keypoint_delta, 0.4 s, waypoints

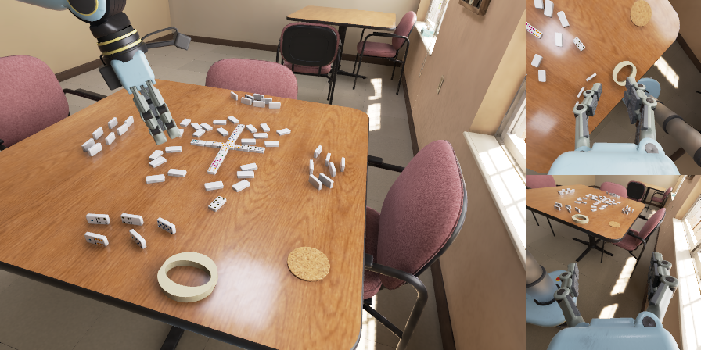R 171 364 -154, -8 28 96, 97 -20 14, 104. L -169 277 526, 30 95 2, 38 -10 -92, 40. Camera 1345, 2 57 82, 100 -4 0

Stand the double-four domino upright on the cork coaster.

R500500500 L490553543569449484540495447
